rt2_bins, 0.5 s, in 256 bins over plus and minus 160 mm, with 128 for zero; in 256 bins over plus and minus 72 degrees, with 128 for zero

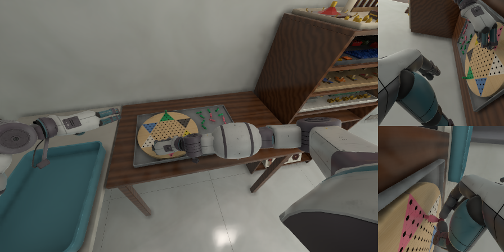R 675 -109 66, 85 -8 -51, 6 100 -5, 0, tips 24 43 133, 27 70 136, 9 56 79. L 730 113 266, 72 -24 -66, 12 97 -22, 119, tips 21 14 152, 30 -130 154, 6 -130 154. Base. Camera 187 -35 684, 62 -30 -72, -44 -90 0

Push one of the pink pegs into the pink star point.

0 128 128 124 128 128 128 255 128 128 128 128 128 128 128 128 128 128 128 128 128 128 128 0 128 128 128 128 128 128 128 128 128 128 128 128
